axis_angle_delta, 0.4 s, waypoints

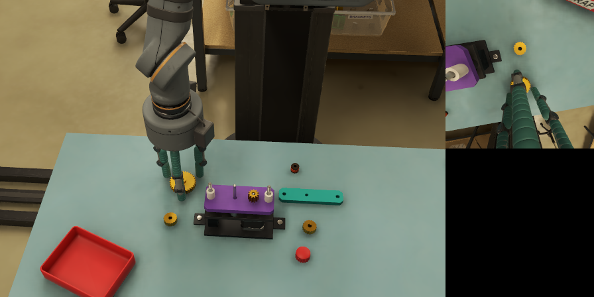R 521 -192 19, 0 1 -100, 56 -83 -1, 58. Base. Camera 1155 -46 857, -65 -7 -76, -8 100 -2

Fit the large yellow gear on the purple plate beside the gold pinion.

position: 0.0 0.0 -0.3; rotation: -0.26 -0.91 -0.34 0.1; gripper: 4.2
